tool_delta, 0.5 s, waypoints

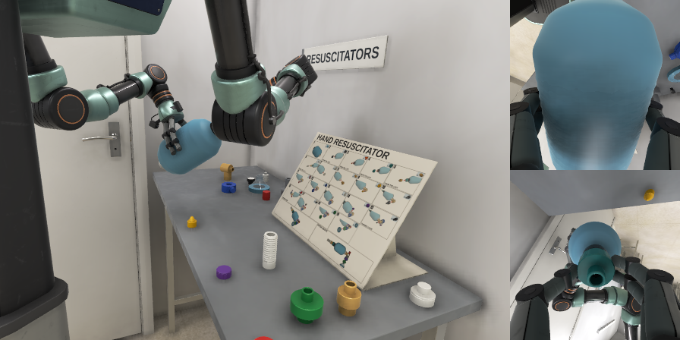R -69 96 908, -78 57 26, -2 39 -92, 41, tips 0 -29 145, 12 29 146, -12 29 146. L -196 184 953, 51 82 -26, 36 7 93, 117, tips 0 67 146, 12 -67 147, -12 -67 147. Base. Camera 396, 1 25 97, 100 -4 0

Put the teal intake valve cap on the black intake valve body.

R500500498500501487513t500492500i500507500m500507500 L498501499500500499485t500451500i500542502m500542502 B500500500
